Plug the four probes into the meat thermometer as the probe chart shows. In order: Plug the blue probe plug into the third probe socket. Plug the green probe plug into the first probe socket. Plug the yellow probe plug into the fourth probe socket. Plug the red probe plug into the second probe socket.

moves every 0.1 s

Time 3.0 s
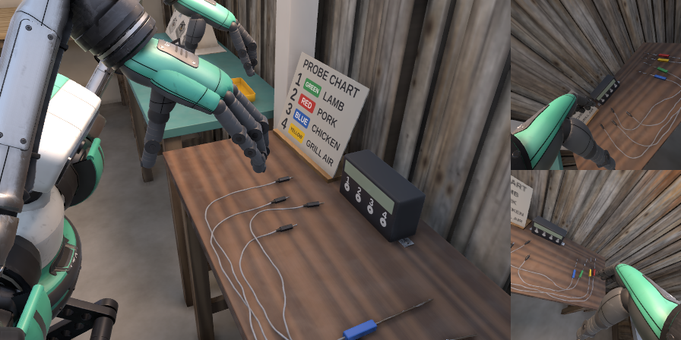C533 R487563347500600500599500511096t515488623i521606624m504606625r487607622l472604602e447575287 L486569429500600500401500489096t515512623i521394624m504394625r487393622l472396602e428572485

hold
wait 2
R500501500e499498497 L500501500e498497502
Re497495495 Le497495504
Re496494494 Le496493505
Re496494493 Le496492505
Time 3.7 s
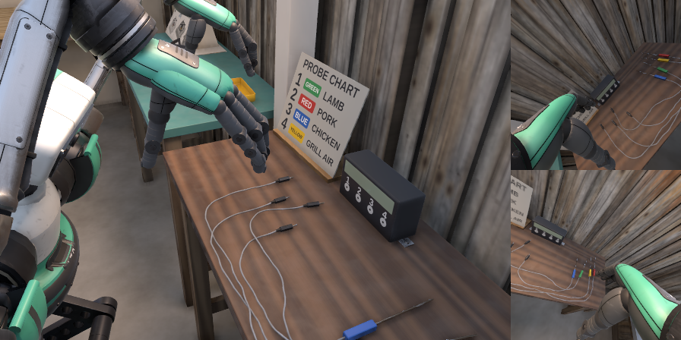C533 R487563347500600500599500511096t515488623i521606624m504606625r487607622l472604602e446573285 L486569429500600500401500488096t515512623i521394624m504394625r487393622l472396602e427570486

Re495492493 Le495491505
R501501500e495491492 Le494490506
Re494491492 L501502500e494489506
Re493489491 L500501500e493487506
Re493488491 Le493487506
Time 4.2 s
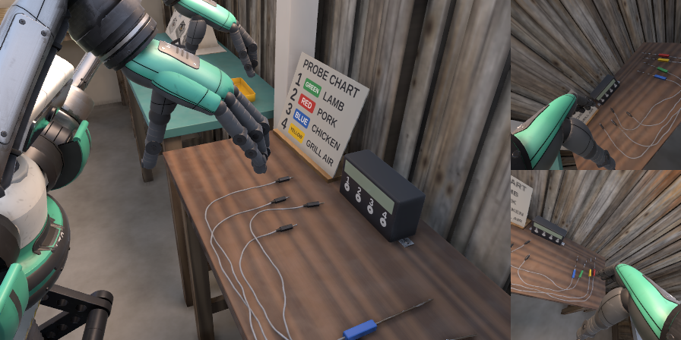C533 R488563347500600500599500511096t515488623i521606624m504606625r487607622l472604602e443568281 L486569429500600500401500488096t515512623i521394624m504394625r487393622l472396602e424565489

Re492487491 Le492485506
Re492487491 Le492485506
Re491486491 Le492484505
R500501500e491486492 Le492484505
Re492486493 Le493485505
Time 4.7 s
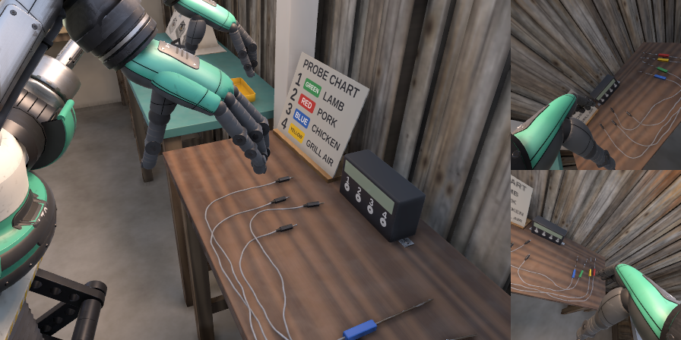C533 R488563347500600500599500511096t515488623i521606624m504606625r487607622l472604602e439561276 L486569429500600500401500488096t515512623i521394624m504394625r487393622l472396602e419556492

Re492486493 Le493485504
Re492486494 Le493485504
Re493487494 L499500501e494486504
R499499500e493486494 Le494485504
Re492485494 Le494483503
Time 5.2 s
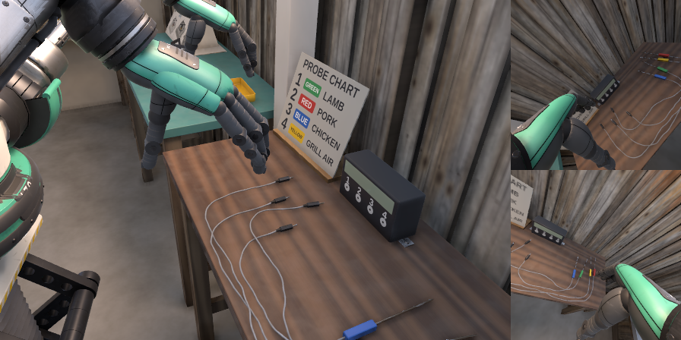C533 R488563347500600500599500511096t515488623i521606624m504606625r487607622l472604602e435553273 L486569429500600500401500488096t515512623i521394624m504394625r487393622l472396602e416548494

Re492485495 Le494483503
Re493486495 Le495485502
Re494487496 L500499500e496486502
Re495487496 Le496486502
Re496488497 Le497487502
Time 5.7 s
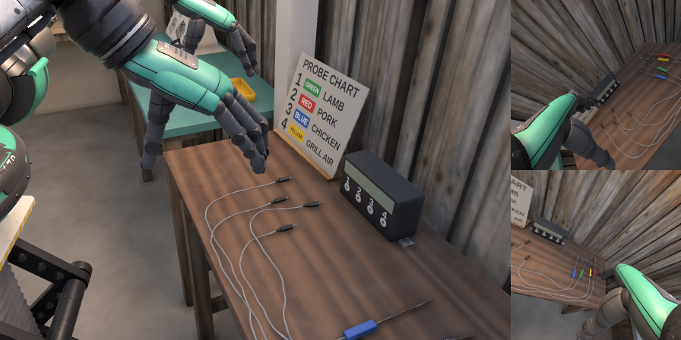C533 R487563347500600500599500511096t515488623i521606624m504606625r487607622l472604602e431545270 L486569429500600500401500488096t515512623i521394624m504394625r487393622l472396602e413539495

R499499500e496490497 L499500500e497490502
Re497493498 L499500500e498492501
R500499499e498494498 L500499500e498493501
Re498494499 Le499494500
hold
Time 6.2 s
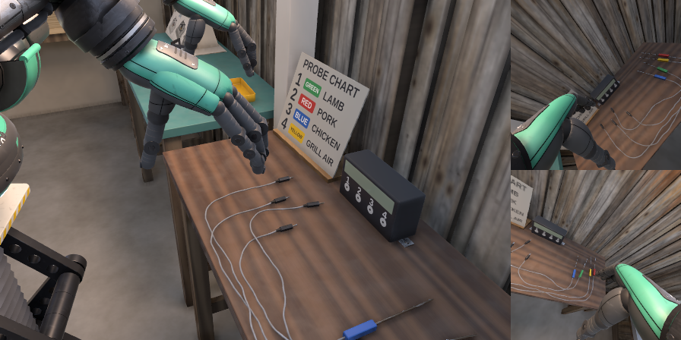C533 R487563347500600500599500511096t515488623i521606624m504606625r487607622l472604602e429541269 L486569429500600500401500488096t515512623i521394624m504394625r487393622l472396602e412534496

L499499500
hold
hold
hold
B500501501
B501507504
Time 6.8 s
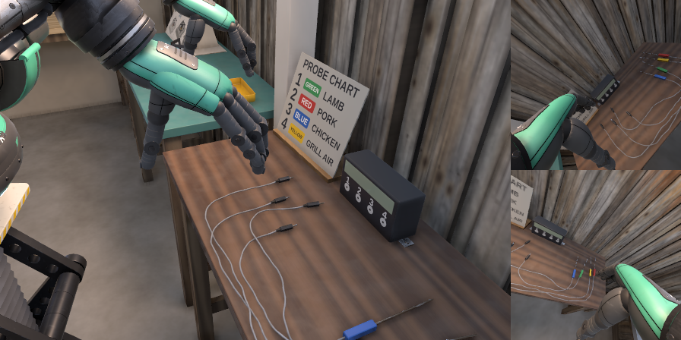C533 R487563347500600500599500511096t515488623i521606624m504606625r487607622l472604602e429541269 L486569429500600500401500488096t515512623i521394624m504394625r487393622l472396602e412534496

B503516509
B504526514
B505536519
B506545524
R499498505 L499500505499500500500 B507551528
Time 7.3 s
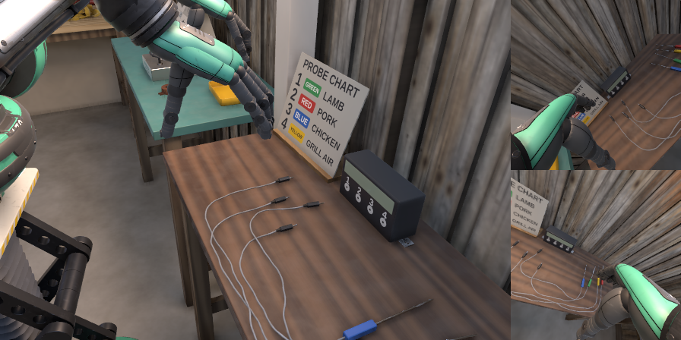C533 R490563370500600500599500517096t515488623i521606624m504606625r487607622l472604602e437541289 L483569452500600501402500482096t515512623i521394624m504394625r487393622l472396602e406534514

B507556530
B507559532
B508561533
L499499500 B508561533
B508559532
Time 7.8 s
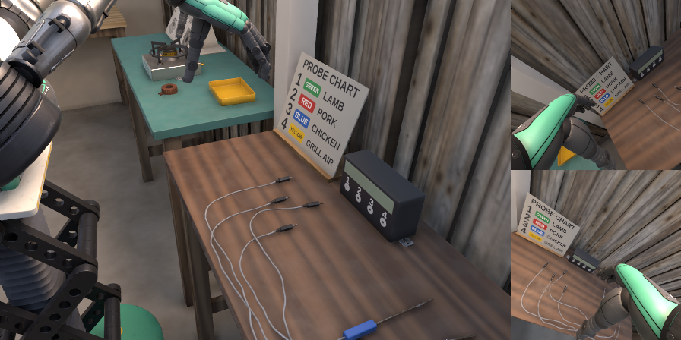C533 R490563411500600500596500527096t515488623i521606624m504606625r487607622l472604602e447541329 L475569492500600500404500472096t515512623i521394624m504394625r487393622l472396602e389534549

B507555530
B506549527
B506542523
B505534519
B503524513
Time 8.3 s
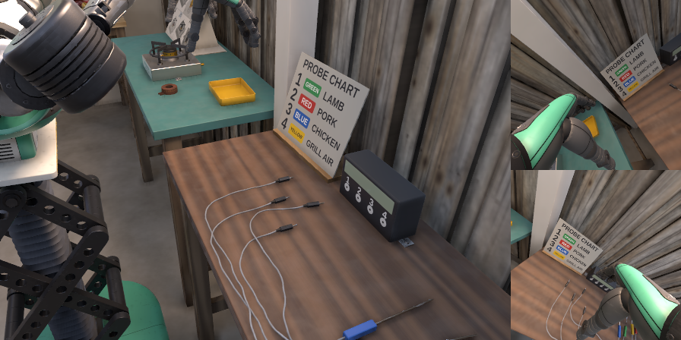C533 R486563453500600500593500538096t515488623i521606624m504606625r487607622l472604602e452541362 L462569532500600500408500461096t515512623i521394624m504394625r487393622l472396602e373534574

B502514508
hold
hold
hold
hold
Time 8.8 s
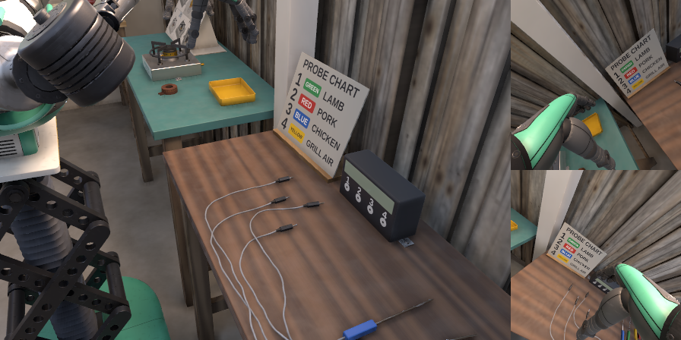C533 R486563457500600500592500539096t515488623i521606624m504606625r487607622l472604602e452541366 L460568535500600500408500460096t515512623i521394624m504394625r487393622l472396602e371534578

hold
hold
Ri499500500m500496500
Ri497500500m500476497r500484501l500495502
Ri496500500m501449480r500456492l502471507
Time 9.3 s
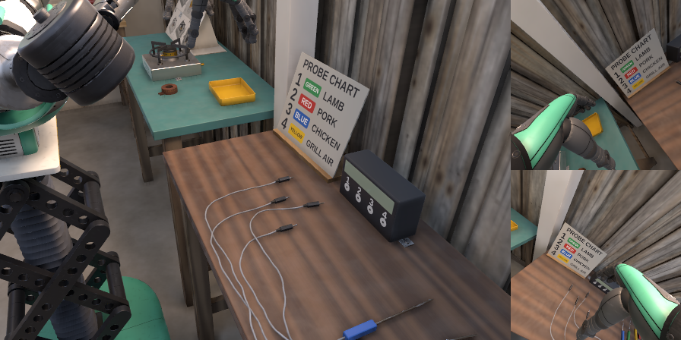C533 R485563457500600500592500539096t515488623i520606624m504599625r487604622l472603603e452541366 L460569536500600500408500460096t515512623i521394624m504394625r487393622l472396602e371534578

Ri495500500m502444456r502437465l506442492
Rm502464456r503451448l507441464
Rm501487472r502477457l505465455
Rl501492465
Rm500499495l500500488
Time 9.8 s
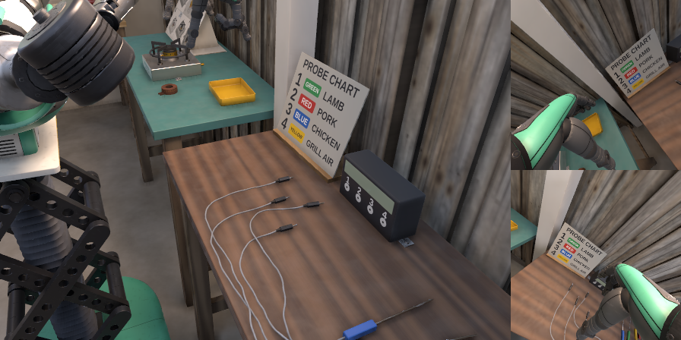C533 R485563457500600500592500539072t515488623i515605624m506544578r490539571l478538565e452541366 L460569536500600500408500460096t515512623i521394624m504394625r487393622l472396602e371534578

Rr500500498l501500498
Rr500500498l501500498
Rl500501497
Rr500500498
R502504497501502500500t500505502i500489502r500501498
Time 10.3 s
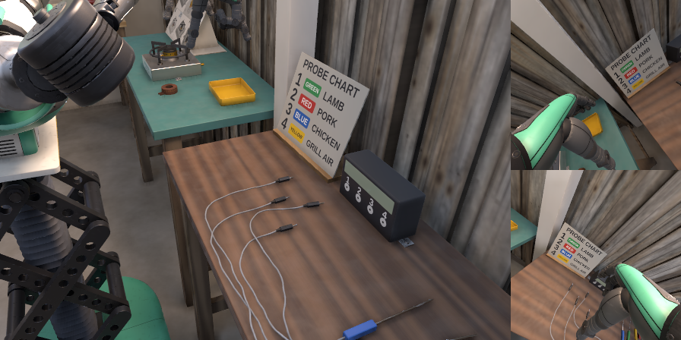C533 R485563457500600500592500539072t515488623i515605624m506543575r490539568l479539560e452541366 L460569536500600500408500460096t515512623i521394624m504394625r487393622l472396602e371534578

R504511492502507499500t500511502i500483500
R507519486504511498500t500511501i500484497
R510525482505515498500t500511500i500488490
R512528480505517498500t500509496i501489484
R512529480505517498500t500510490i501490486
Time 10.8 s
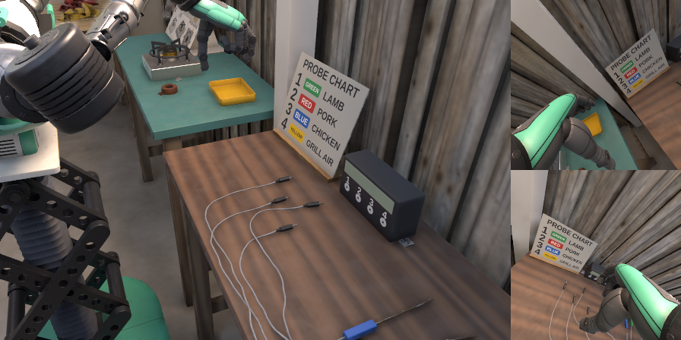C533 R490574450504600507598495517044t515503624i515582616m506543575r490540567l478539560e449547360 L460569535500600500408500460096t515512623i521394624m504394625r487393622l472396602e371534578

R512529480506517498500t500512483i501490492
R512529480506518497500t500510486i501490498
R511529480505518497500t501511491i501495500
R511529480505517498500t501510497i500495500
R512529480505517498500t501510499i500497500
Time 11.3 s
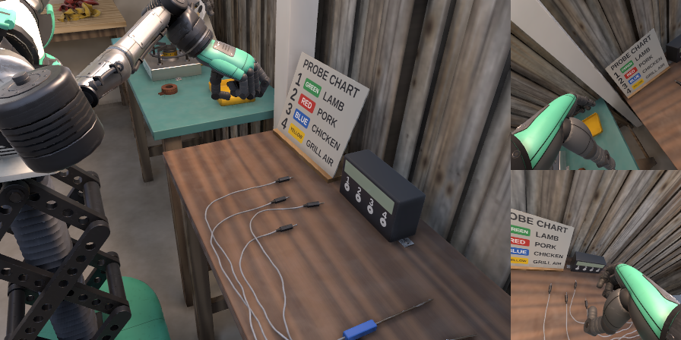C533 R497590439512598516598491484021t516520607i517570608m506543575r490540567l478539560e444556353 L460569536500600500408500460096t515512623i521394624m504394625r487393622l472396602e371534578

R512529480505518497500t500502499i501493498m500500499r500500499l501500499
R511529480505518497500t500496500i500499500m501500500l501500500
R511529480505517498500t500501499m500501500
R511530480506517498500t501503500m500500501
R511530481506518498500
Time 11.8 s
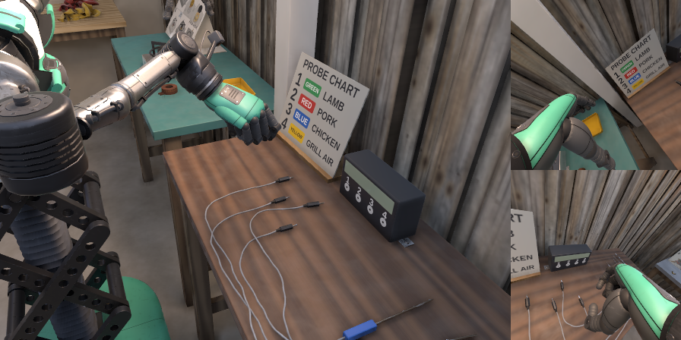C533 R504606428522595520587490452016t517525606i517567608m506544574r490540566l479539559e441562350 L460569536500600500408500460096t515512623i521394624m504394625r487393622l472396602e371534578

R511530482505518498500t500505499i501494498m500500499r500500499l500500499
R511532483505517497500t500501500i500499500m500500499r500500501l500499500
R510534485505517497500i500501500r500500501
R509535487505517498500m500500501l500500501e511502508
R509538491505518498500e517500513
